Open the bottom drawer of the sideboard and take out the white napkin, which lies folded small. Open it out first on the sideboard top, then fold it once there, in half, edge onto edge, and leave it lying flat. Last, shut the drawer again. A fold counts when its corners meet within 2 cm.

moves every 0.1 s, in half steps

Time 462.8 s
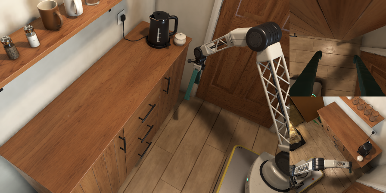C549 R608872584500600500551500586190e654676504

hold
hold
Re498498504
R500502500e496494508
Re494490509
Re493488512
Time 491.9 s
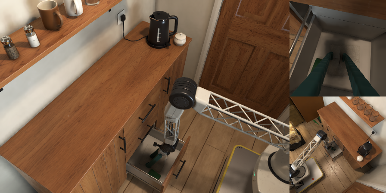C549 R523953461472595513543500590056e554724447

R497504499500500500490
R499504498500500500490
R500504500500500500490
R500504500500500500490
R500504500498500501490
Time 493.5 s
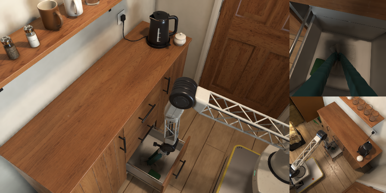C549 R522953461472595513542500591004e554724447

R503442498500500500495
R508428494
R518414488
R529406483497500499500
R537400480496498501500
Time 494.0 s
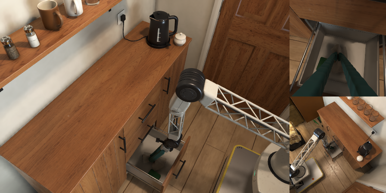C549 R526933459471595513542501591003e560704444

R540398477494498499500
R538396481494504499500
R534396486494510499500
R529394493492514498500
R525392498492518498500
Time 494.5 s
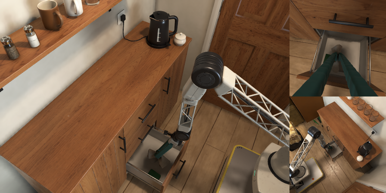C549 R536905455470595510547505588002e575676442

R522390504492522498500
R519390507492526498500
R519390507492528498500
R519390507492528498500
R519390507492528498500
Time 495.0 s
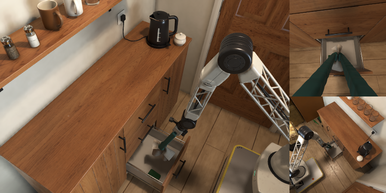C549 R541875456472596510566512574002e596649437

R519390507492528498500
R517394508492528498500
R517398508492526498500
R517398508493526500500
R518392509493528500500
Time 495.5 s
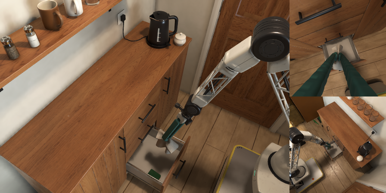C549 R546847458474596509582517554002e621627431

R518390509493530500500
R517390510492528498500
R515390512493528497500
R515390514493530497500
R511390517493530497500
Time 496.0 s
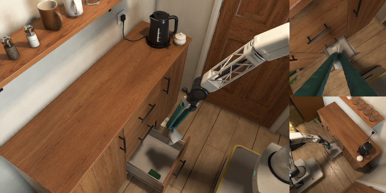C549 R551817460477597509594520529002e647612424

R510392518492530498500
R509392520492530498500
R506390523493530497500
R504390524493530497500
R502392525494530495500
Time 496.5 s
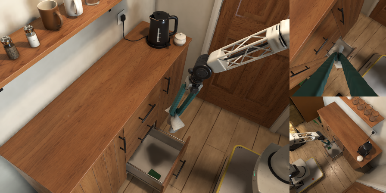C549 R553788466481598508598519501002e665604419

R504392527493530497500
R504392524495530496500
R504392524495532496500
R502394525495532496500
R495396532497530495500
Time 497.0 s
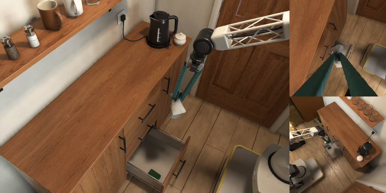C549 R554759472486599507595516472002e675601416

R482402541499530491500
R461422553505528487500
R440446565512524482500
R425474568516516482500
R419498569518510480500
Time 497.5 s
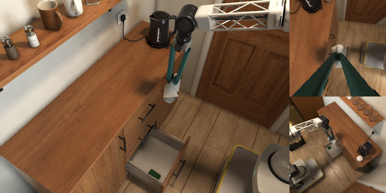C549 R545740485498599512588508453002e658607423

R417514566518504483500
R414522566518502483500
R415528560515502487500
R414536556512500489500
R419540552508498494500
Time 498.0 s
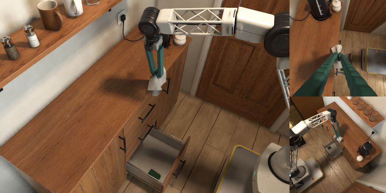C549 R521745503515596524586499449002e624626432

R423544547506498498500
R428544544
R432544542
R435544539
R438540537
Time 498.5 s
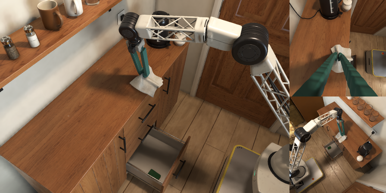C549 R502756515517595526586499450002e604643441

R442534532
R445530530
R453526527
R461522524
R474514515
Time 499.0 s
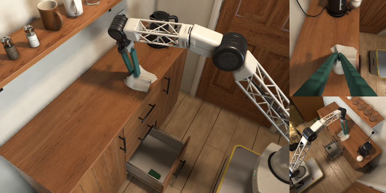C549 R489764522516595526586499450002e591658447

hold
R498500501
hold
hold
hold
R500500500
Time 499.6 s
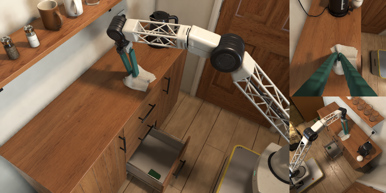C549 R487765523516595527587500450002e590659447

R500504500
R500506500
R500508500
R500506500
R500506500
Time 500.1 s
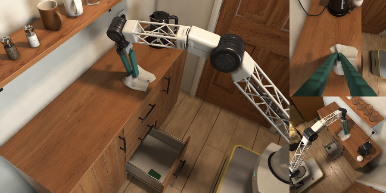C549 R487766523516595527587500450002e590659447

R500508500
R500508500
R500500500
hold
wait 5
R500500500500500500540
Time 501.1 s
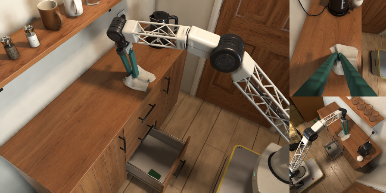C549 R487766523516595527587500450002e590659447

R500500500500502500540
R500500500500502500540
R500500500500500500540
R502500499500500500540
R500500500500500500540
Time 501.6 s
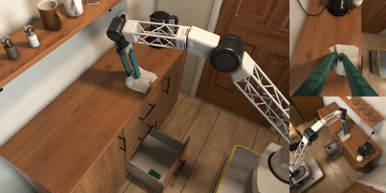C549 R487766523516595527586500449031e590659448

R500500500500500500540
R500502500500500500540
R500500500500500500535
hold
hold
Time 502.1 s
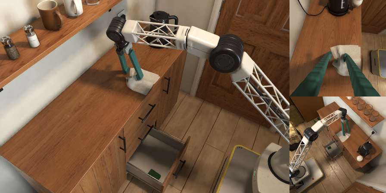C549 R487766523516595526586500449076e590660448

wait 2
R501500502
R501502502
hold
R500502500
hold
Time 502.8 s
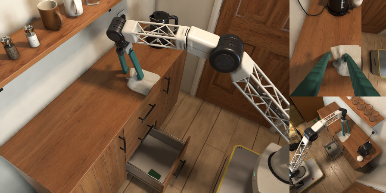C549 R487767523516595526586500449080e590660448

hold
R501502502
hold
hold
R500504500
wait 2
R501486502501500502460
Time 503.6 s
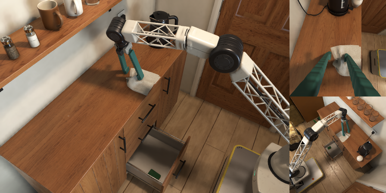C549 R487767523516595526586499449080e589660448

R503468501501498502460
R503442501500494500460
R502430499497488499500
R503446501494478499460
R505468504492468498460
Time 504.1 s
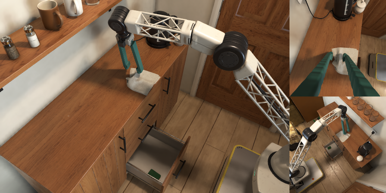C549 R488753524513596526592498461056e593656448

R503482505492464498460
R502484503492464498463
R504486502493464500500
R505486504493464500500
R504480502494464502500
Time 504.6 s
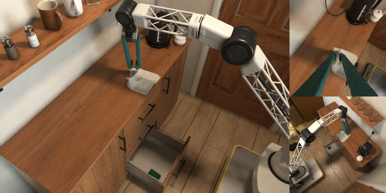C549 R489749524505597522600496494015e600650449

R502486503493464500500
R504484502494464502500
R505484504496464501500
R504480502497464502500
R502488503496464501500
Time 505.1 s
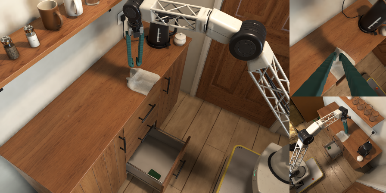C549 R490745525498598518596497527015e607644450

R504484502497464502500
R504484502497464502500
R507484503498464501500
R502488503499464503500
R502482503499464503500
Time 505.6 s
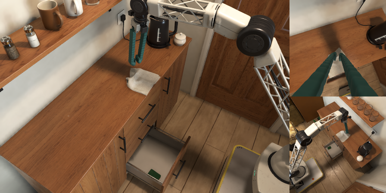C549 R490741526491598515582499557015e614639451

R504482502499464503500
R504488502499462503500
R504484502501464504500
R504484502501466504500
R504486502502468503500
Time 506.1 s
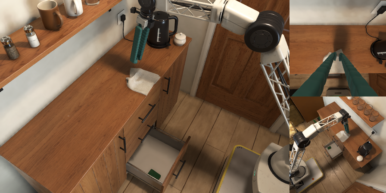C549 R491737526483598511559501581015e620634451

R502490503501476502500
R501492502501484502500
hold
hold
R500500500500500500500
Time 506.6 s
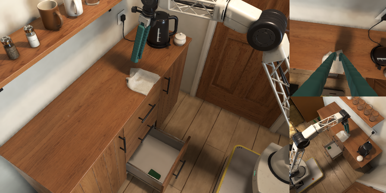C549 R492736527482598510550501586015e622633452

hold
hold
R514508500499500498500
R531518496497500495500
R553530493494500492500
R571540491494500487500
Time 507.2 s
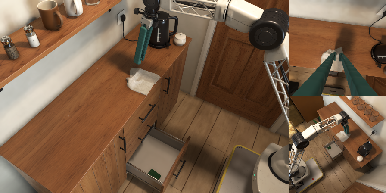C549 R498740526484598508550501587015e625631452

R583548490492500484500
R587554489490500482500
R583558490492500484500
R571558491493500486500
R546562493493500490500
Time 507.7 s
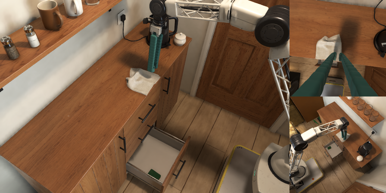C549 R519754523496600501550501587015e630629453

R524564496496500493500
R509552499
R503540501
R501522502
hold
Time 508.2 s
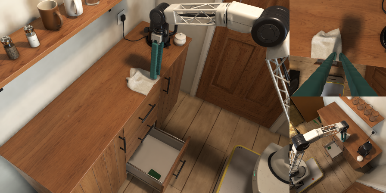C549 R522766523499600499550501587015e628631455

hold
hold
R500502500
hold
R500504500
R500504500
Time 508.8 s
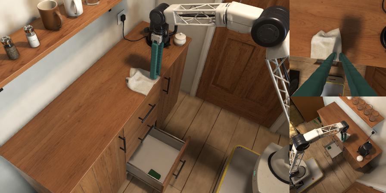C549 R522767523499600499550501587015e628631455

R500506500
R500504500
R500500500
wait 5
R500500500502500499500
hold
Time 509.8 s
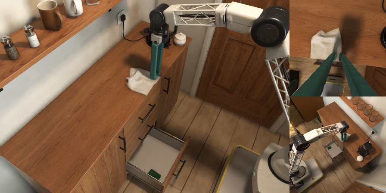C549 R522767523499600500550501587015e627631455

hold
hold
R499500498499500498493
R500500500499500498493
R500500500500500500493
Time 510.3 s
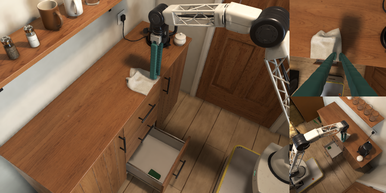C549 R522767523500600500550500587015e627632455

hold
R500500500500500500495
R500500500
hold
hold
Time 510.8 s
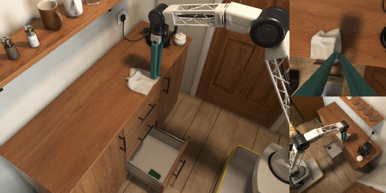C549 R522767523500600500550500587001e627632455

hold
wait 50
R499498498
R497484495
R492468491
R485444481
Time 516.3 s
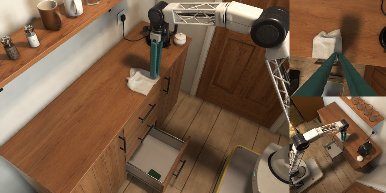C549 R521762522500600500550500587001e627631455

R477428470
R471418454
R465420441
R459430429
R455444419
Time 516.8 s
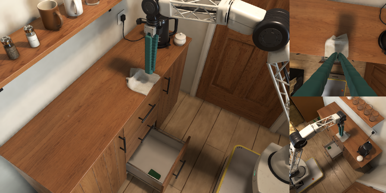C549 R512743507500600501550499587001e625629447

R452462412
R450478406
R449494404
R448504405
R449516407
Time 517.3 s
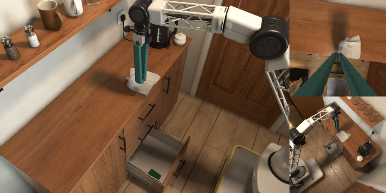C549 R498739482501600501550499587001e618631436

R452526407
R452542412
R455554417
R460562423
R463560431
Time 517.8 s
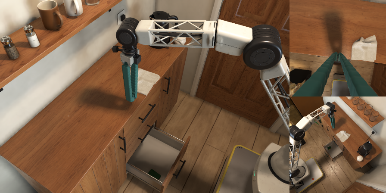C549 R486752459501600501550499587001e610634426

R467562438
R472558444
R478542457
R485530471
R493516486
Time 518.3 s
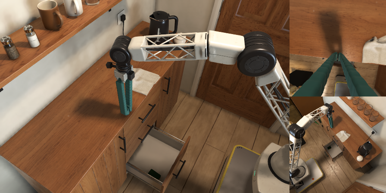C549 R480764448501600500550499587001e604638421

hold
hold
hold
hold
R500498500500500500514
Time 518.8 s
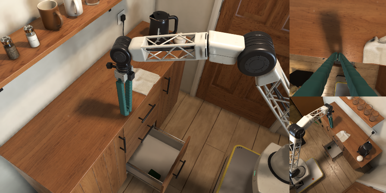C549 R480764448500600500550500587001e604638421

R500496500
R500494500
R500490500
R500478500
R501464504
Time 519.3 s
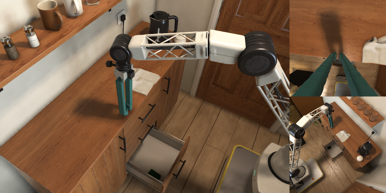C549 R480761448500600500550500587014e604638421

R505448521501500502500
R506438542501500504500
R508444569502500506500
R511462591502500506500
R512476603503502508500
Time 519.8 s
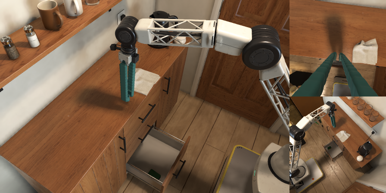C549 R482748464496600501550501586014e609635427

R513476605503500508500
R513476605506500508500
R511478606507500507500
R513476605507500507500
R513476605507500507500
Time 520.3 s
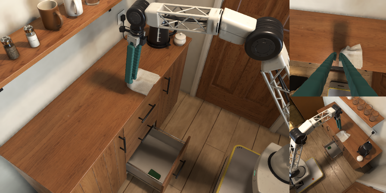C549 R485742492489599504550502587014e615633438

R513476605507500507500
R512476603507500507500
R511478599507500507500
R512478589509500506500
R508486569508500504500
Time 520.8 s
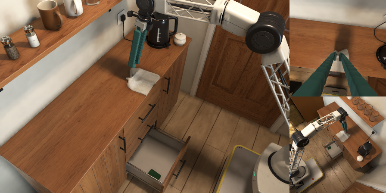C549 R488736518483598508550501587014e620633448

R505490547
R502494525
R500498507503500501500
hold
R502500499
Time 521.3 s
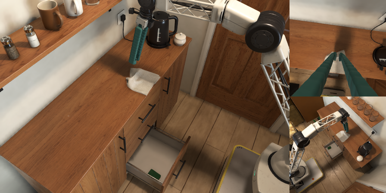C549 R489736522482598510549500587014e620634450

hold
R507502500500500500503
R519510499498500497500
R538520499497500495500
R556534501496500491500
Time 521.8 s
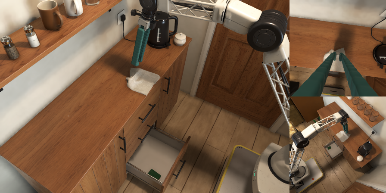C549 R495739522485598508549500587017e622632450

R573540501494500487500
R582550503493502486500
R586550502492502484500
R588550501492500484500
R573556501493500486500
